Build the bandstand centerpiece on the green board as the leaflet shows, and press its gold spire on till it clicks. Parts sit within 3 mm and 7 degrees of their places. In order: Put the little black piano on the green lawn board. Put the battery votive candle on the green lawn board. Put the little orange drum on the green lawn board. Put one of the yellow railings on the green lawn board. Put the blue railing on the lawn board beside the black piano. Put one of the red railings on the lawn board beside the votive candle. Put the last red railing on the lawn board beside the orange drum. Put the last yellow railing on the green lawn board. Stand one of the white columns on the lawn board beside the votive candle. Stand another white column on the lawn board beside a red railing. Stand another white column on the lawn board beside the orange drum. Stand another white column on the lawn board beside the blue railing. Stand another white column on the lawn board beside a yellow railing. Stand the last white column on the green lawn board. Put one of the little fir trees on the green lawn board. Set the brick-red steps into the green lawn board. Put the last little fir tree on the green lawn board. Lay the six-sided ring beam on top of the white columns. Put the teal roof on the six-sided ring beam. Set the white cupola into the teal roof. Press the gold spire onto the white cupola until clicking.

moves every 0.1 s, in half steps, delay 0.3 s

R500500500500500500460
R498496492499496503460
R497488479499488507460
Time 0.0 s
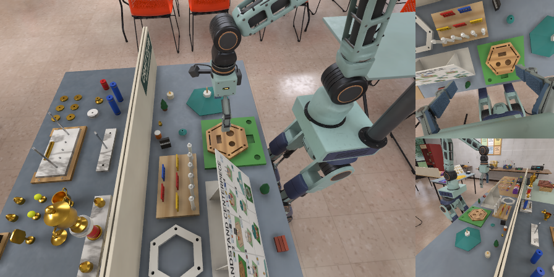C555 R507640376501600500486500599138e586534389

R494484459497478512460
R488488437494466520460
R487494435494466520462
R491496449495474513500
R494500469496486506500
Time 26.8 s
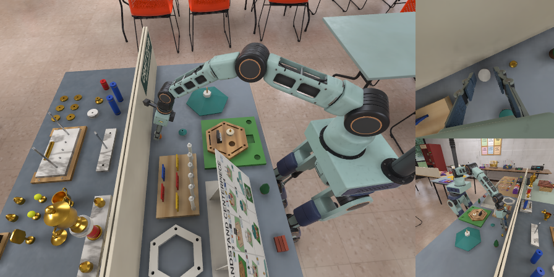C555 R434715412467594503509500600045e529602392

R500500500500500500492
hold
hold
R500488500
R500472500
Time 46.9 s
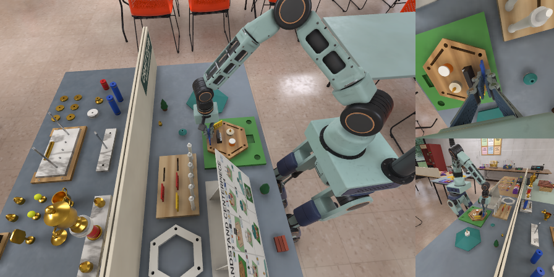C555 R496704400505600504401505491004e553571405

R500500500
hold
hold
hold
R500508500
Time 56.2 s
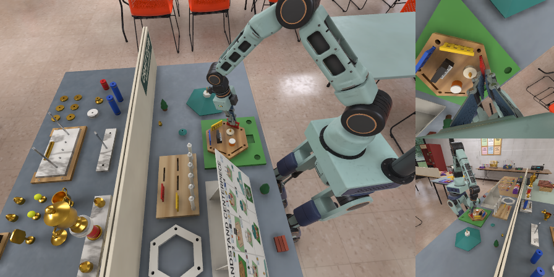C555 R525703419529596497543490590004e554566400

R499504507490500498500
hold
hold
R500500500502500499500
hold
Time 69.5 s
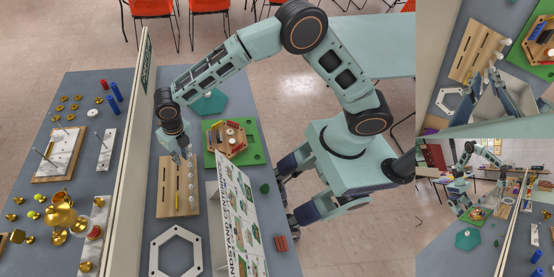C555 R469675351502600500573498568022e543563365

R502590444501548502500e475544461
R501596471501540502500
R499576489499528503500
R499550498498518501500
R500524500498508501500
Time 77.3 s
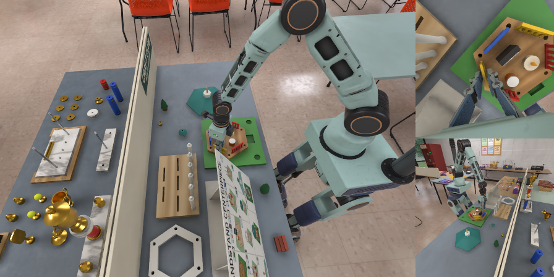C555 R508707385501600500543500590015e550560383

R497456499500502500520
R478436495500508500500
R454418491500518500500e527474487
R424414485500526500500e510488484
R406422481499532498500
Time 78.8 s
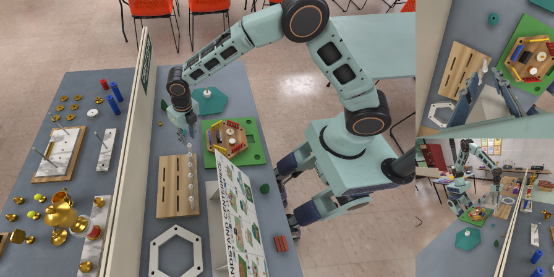C555 R475678378501600500571499570035e548559375

R500514500
R500530500
R500548500
R500556500
R500552500
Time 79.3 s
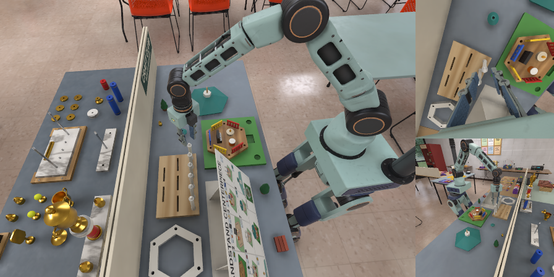C555 R476680378501600500571499570035e548560375

R500536500
R501518502
hold
hold
R500500500500500500476
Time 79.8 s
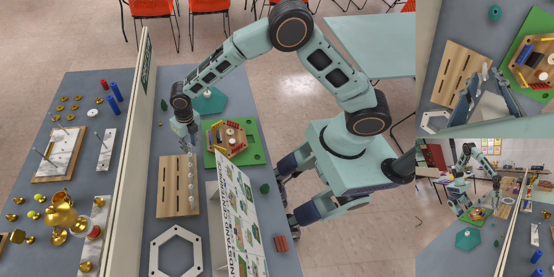C555 R476692378501600500571499570035e543565376

hold
hold
hold
hold
hold
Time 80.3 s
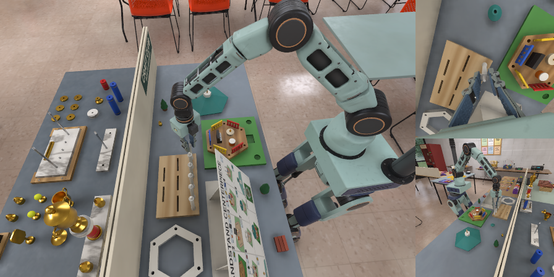C555 R476692378501600500571499570018e543566376

hold
R500500500500500500490
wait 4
R500478500
R501454502
R512434507500492500500
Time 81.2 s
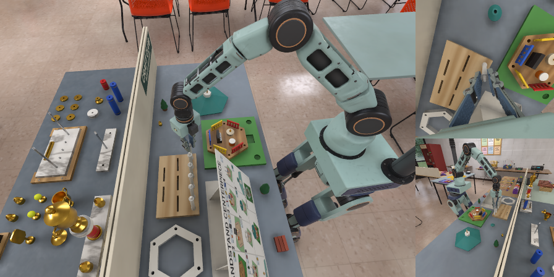C555 R476692378501600500571499570017e543566376

R527428516500482500500
R555432536500472500500e563448525
R581444552499466498500
R598462561499460498500
R605478565499456498500
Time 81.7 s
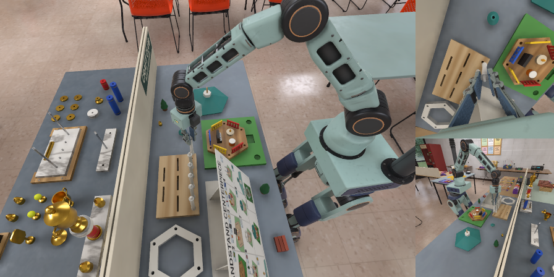C555 R477682379501600500568499573017e550558376

R605492567499456498500
R605498567501454497500
R605504565501456497500
R605508565501458497500
R599516563499464498500
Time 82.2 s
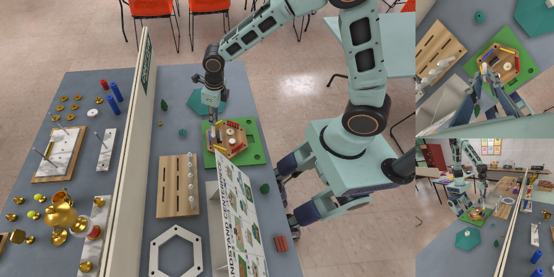C555 R504670396500600500534500594017e572545383

R587522556500470500500
R560528538502478499500
R534530519501486497500
R512520507
hold
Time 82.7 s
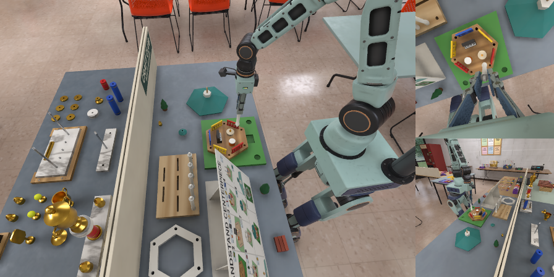C555 R531673413500600499499501600017e587540386

hold
R500500500
R500502500
R500514500501500502500
R500528500503500501500
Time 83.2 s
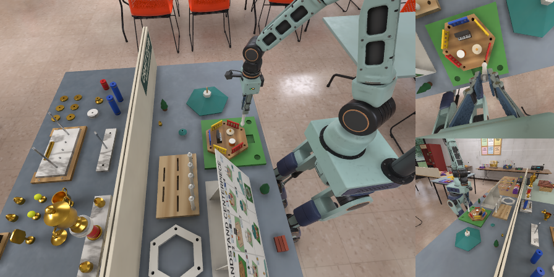C555 R536677415501600499492501600017e586541389

R500532500
R499528498e489512519
R500520500
R500514500
R500514500
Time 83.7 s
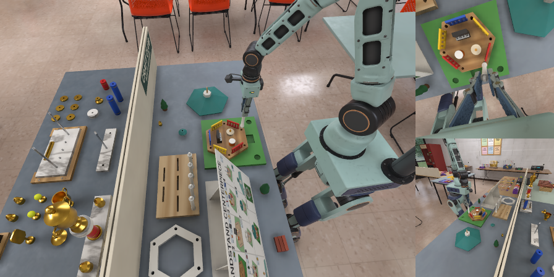C555 R536682415500600500492500600017e584542391

R500518500
R500516500
R500510500
hold
hold
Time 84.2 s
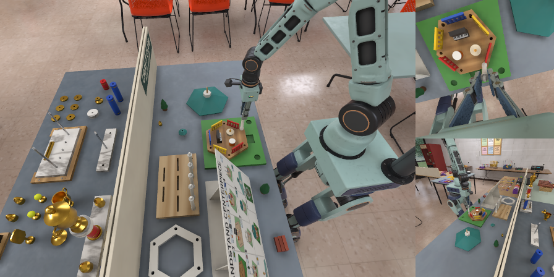C555 R536687415500600500492500600017e581545394

hold
R500500500500500500511
hold
hold
hold
R500492500
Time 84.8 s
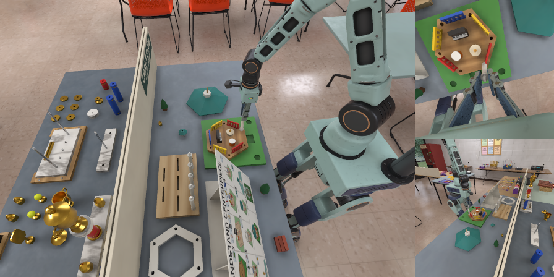C555 R536689415500600500492500600017e581545395

R500478500
R500460500
R500446500
R483450488500504500507
R456466464500514500500
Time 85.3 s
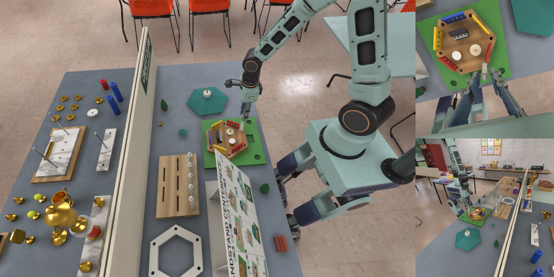C555 R536687415500600500492500600028e582544393

R430482443500524500500
R416492432500532500500
R411498425497538499500
R410504423498542501500
R407504422498546501500
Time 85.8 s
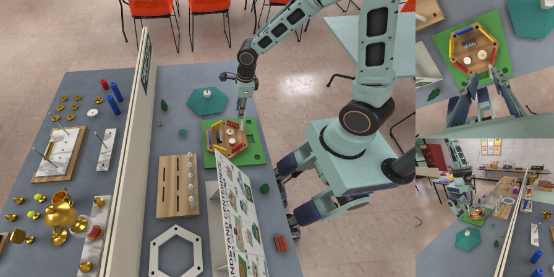C555 R527676409500600501502499600035e583541386

R408504424498546501500
R409506426498544501500
R410506423501544502500
R411506425501538502500
R418506431499532503500e445536473
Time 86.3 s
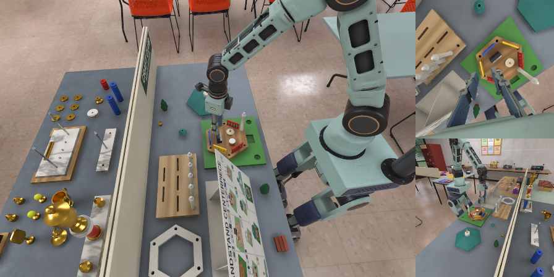C555 R503676388502600500541499591035e566547380

R434504445499526503500e457532481
R452502461499516503500
R474502477499508503500
R489500492
R497500499
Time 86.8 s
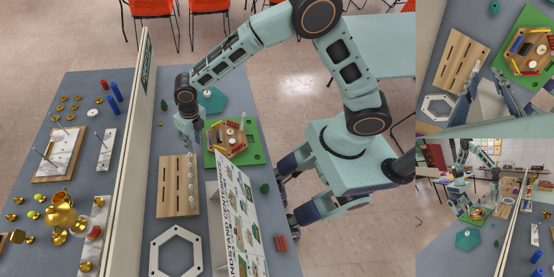C555 R480678370502600500569499573035e551556371

hold
hold
R500514500
R498530501
R498548501
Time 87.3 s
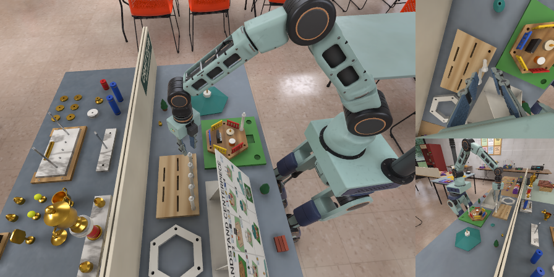C555 R476678367501600500571500570035e549558370

R500556500
R502550499
R500536500
R500518500
hold
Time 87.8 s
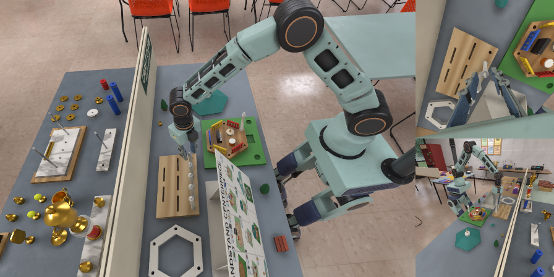C555 R476689367501600500571499570035e545562370

R500500500
R500500500500500500476
R500500500
hold
hold
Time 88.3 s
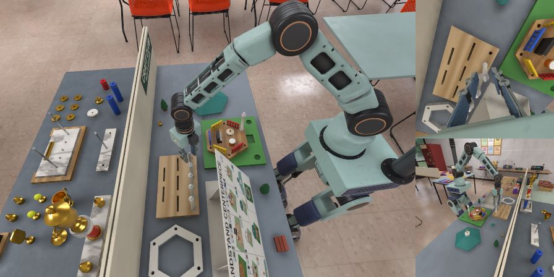C555 R476692367501600500571500570034e543565370

hold
hold
hold
R500500500500500500490
hold
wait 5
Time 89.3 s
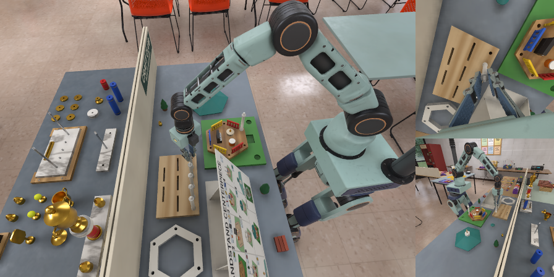C555 R476692367501600500571500570017e543565370

R500478500
R501456502500498500500
R508436512500492500500
R517428527500482500500
R536430556499472498500
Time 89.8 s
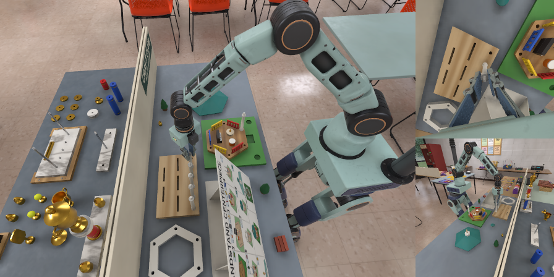C555 R476689367501600500571500570017e544564370

R552442581499466498500
R563462599500460500500
R567480603502456499500
R566492601501456497500
R567498603501456497500
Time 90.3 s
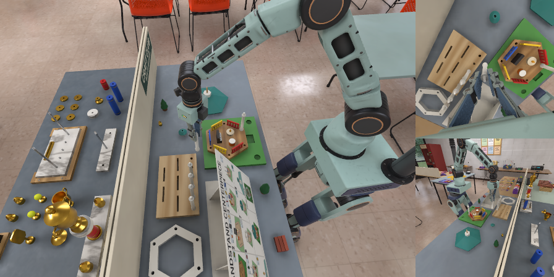C555 R485672381500600499553500585017e556553376

R568502605500456500500e545492552
R567508603500456500500
R562516597502462499500
R555524587502470499500
R539530559502480499500
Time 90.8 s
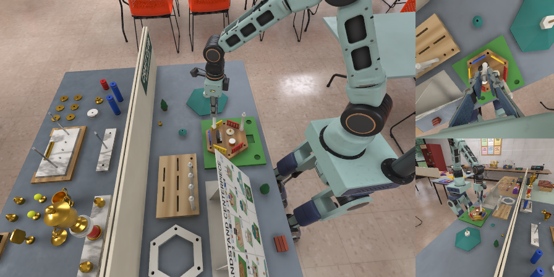C555 R504671409500600499514501599017e570547388

R523530533502486499500
R509520514
hold
hold
hold
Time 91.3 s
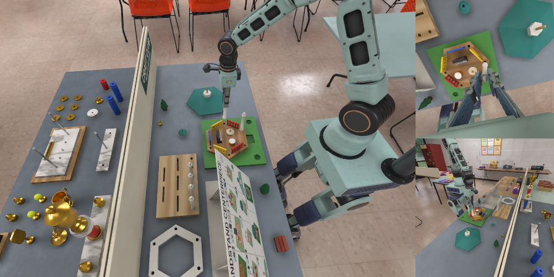C555 R515678425500600499492501600017e576549398

R500514500
R500528500497500499500
R500534500
R498528501
R499520498
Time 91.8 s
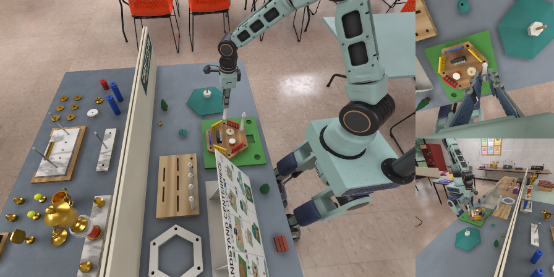C555 R515680425500600500492500600017e575550399

R500514500
R500514500
R500518500
R500516500
R500510500
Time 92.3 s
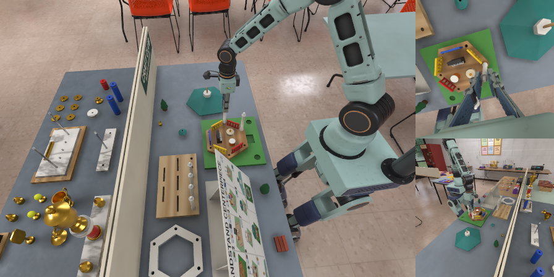C555 R515686426501600499492501600017e572553402

R500504500
hold
hold
R500500500500500500511
hold
hold
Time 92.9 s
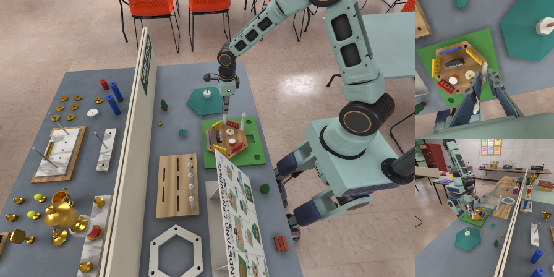C555 R515689426501600499492501600017e570555403

hold
R500492500
R500478500
R500460500
R500448500
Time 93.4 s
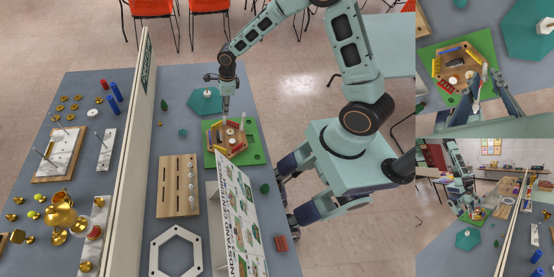C555 R515689425501600499492501600028e570555403

R492444484500506500507
R476450454500514500500
R458464422500524500500
R447482403500532500500
R442496393500538500500e465500459
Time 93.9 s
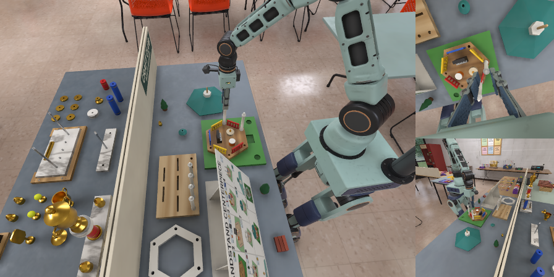C555 R514678425500600499494501600028e575550398

R440504389500542500500e460506459
R443508390500544500500
R443510390500544500500
R443512390500544500500
R443512390498544501500
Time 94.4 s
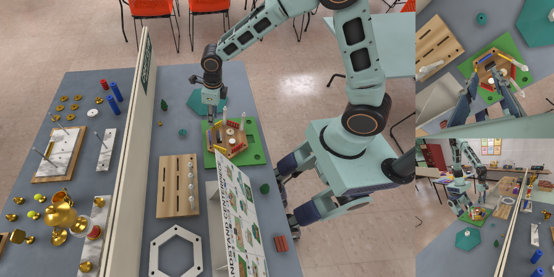C555 R499674396501600500528500596035e567548386

R444512392498540501500
R447512399500534500500
R456510417500526500500
R468506442499516503500
R482502467499508503500
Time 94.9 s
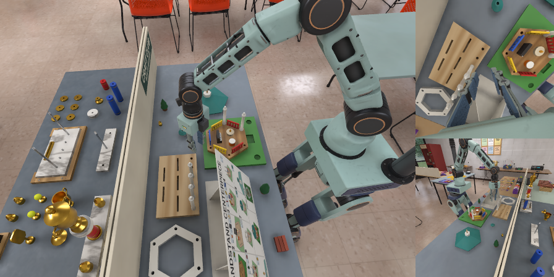C555 R483677366502600500563499578035e554553371

R494500487
hold
hold
hold
R500500500
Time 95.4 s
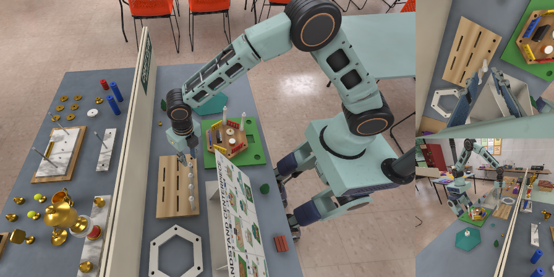C555 R477678355501600500571499570035e548558364

R500502500
R500514500
R500530500
R500548500
R498556501
R500550500
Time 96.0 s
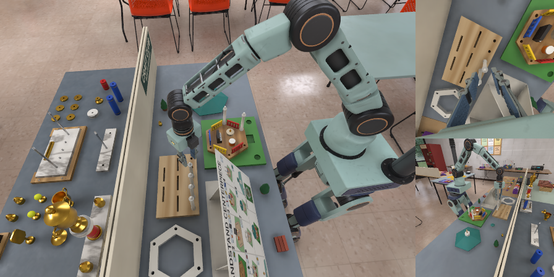C555 R477679355501600500571499570035e548558364

R500536500
R500518500
R500506500
hold
R500500500500500500476
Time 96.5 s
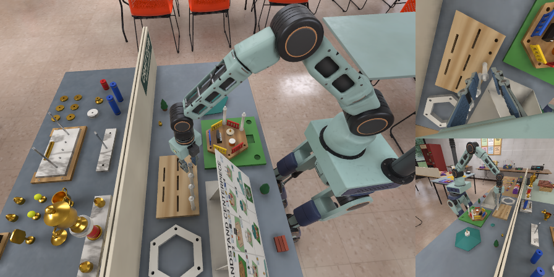C555 R477692355501600500571499570035e543564364

hold
hold
hold
hold
hold
hold
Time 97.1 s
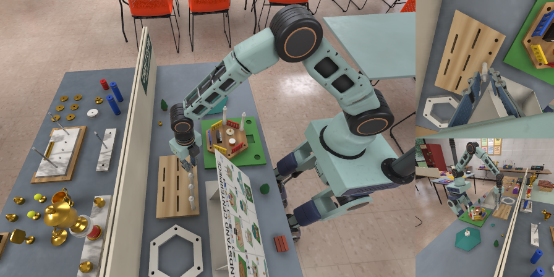C555 R477692355501600500571499570018e543564364

R500500500500500500490
hold
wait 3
R500478500
R503456501e520478510
R516440510500492500500
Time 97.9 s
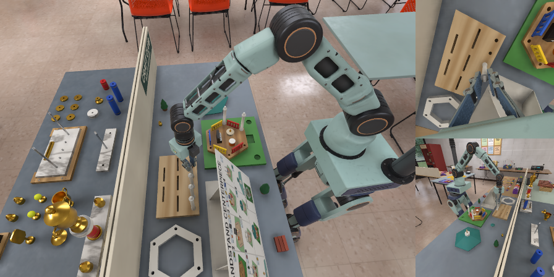C555 R477692355501600500571499570017e543564364

R533438522500482500500
R560444538499472498500
R585458552499466498500
R598474561499460498500
R600486565501456497500
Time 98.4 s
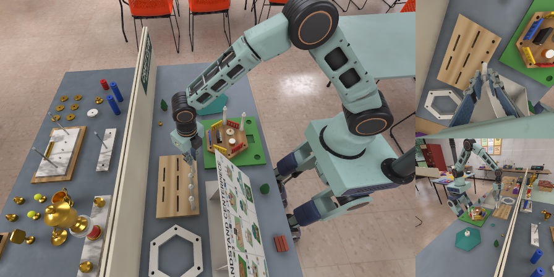C555 R479683357500600500568500574017e550557366

R599494563501456497500
R601498562501454497500
R602502564500456500500
R600504565500458500500
R594508561501462497500
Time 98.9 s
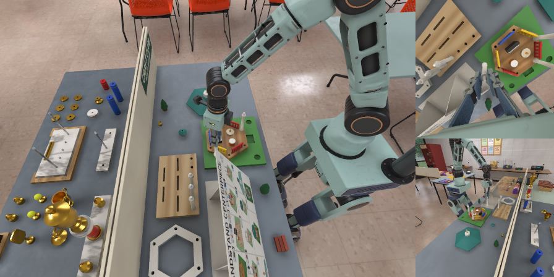C555 R506674373500600500534500594017e570543374

R582510551501470497500
R560514538501480497500
R538516524502488499500
R519512511502494499500
hold
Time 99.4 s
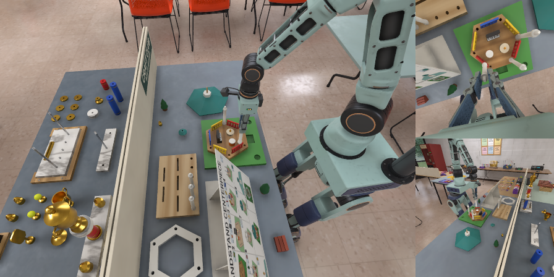C555 R532675389500600499498501600017e587537376

hold
hold
R498492501
R497478499501500497500
R497480499506500488500
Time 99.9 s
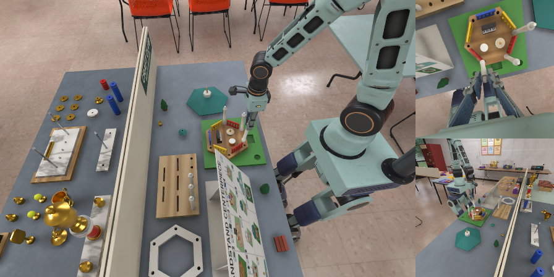C555 R538676393500600500492500600017e589537376

R499492498510500480500
R496500502507500483500
R498500501
hold
hold
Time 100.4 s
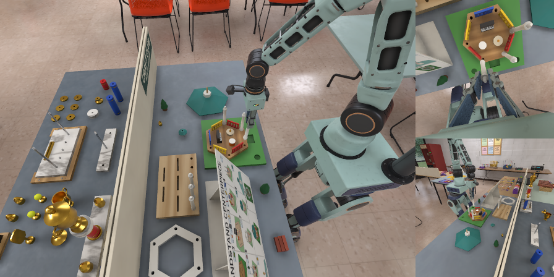C555 R538673393506600502492498600017e588537375

R500522500
R500546500e470516525
R500552500e465518528
R500546500e466516521
R499530498e477512511
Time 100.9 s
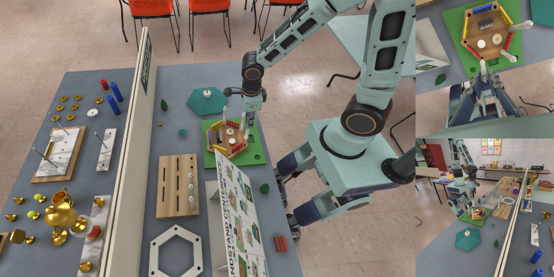C555 R538675393511599505492496600017e585538376

R499516498e489506505
R500508500e495504503
R500506500502500499500e495502503
R500504500
R500502500
